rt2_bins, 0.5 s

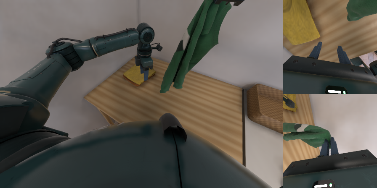R 510 -100 1239, 85 -6 -53, 53 -5 85, 7. L 503 105 918, -1 0 -100, -85 -53 1, 51. Base. Head 14 53. Camera 102 18 1277, 59 15 -79, 25 -97 0

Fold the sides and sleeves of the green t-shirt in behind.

0 133 135 141 127 118 128 239 128 128 128 128 128 128 136 128 128 128 128 128
